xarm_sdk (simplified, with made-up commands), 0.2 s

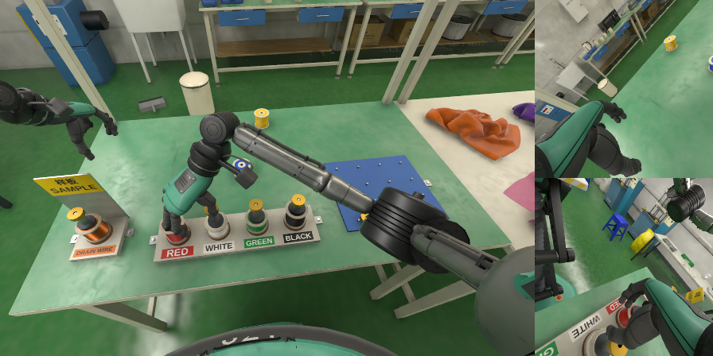R 352 104 120, -1 0 -100, -50 86 0, 43, tips 24 16 124, 24 74 125, 6 74 125, -10 41 66, -21 39 60. L 584 342 170, 1 0 -100, -96 29 -1, 74, tips 15 -2 125, 23 -91 125, 7 -91 125, -10 -40 66, -22 -39 59. Base. Head -8 49. Camera 94 -12 569, 62 -9 -78, -13 -99 0
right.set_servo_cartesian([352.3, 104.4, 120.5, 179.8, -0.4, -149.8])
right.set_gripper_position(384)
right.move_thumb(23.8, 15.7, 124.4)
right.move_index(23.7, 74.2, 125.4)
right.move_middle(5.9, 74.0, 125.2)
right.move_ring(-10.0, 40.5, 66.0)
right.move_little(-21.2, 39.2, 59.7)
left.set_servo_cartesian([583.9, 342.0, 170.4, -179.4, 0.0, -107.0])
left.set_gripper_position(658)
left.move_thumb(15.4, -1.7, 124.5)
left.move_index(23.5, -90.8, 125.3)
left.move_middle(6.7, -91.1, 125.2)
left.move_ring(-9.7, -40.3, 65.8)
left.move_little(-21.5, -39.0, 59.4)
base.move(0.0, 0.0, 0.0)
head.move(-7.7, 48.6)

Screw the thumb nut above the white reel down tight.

right.set_servo_cartesian([366.9, 113.5, 120.2, 179.7, -0.2, -149.5])
right.set_gripper_position(276)
right.move_thumb(13.9, 28.5, 122.9)
right.move_index(23.6, 74.2, 125.5)
right.move_middle(5.9, 73.9, 125.1)
right.move_little(-21.6, 39.1, 59.2)
left.set_servo_cartesian([585.1, 343.4, 169.0, -179.4, -0.1, -107.0])
left.set_gripper_position(654)
left.move_thumb(15.4, -2.4, 124.5)
left.move_index(23.4, -91.0, 125.3)
left.move_middle(6.7, -91.3, 125.2)
left.move_ring(-9.8, -40.2, 65.9)
left.move_little(-21.4, -39.1, 59.3)
base.move(-0.1, 0.2, 0.0)
head.move(-7.8, 48.5)
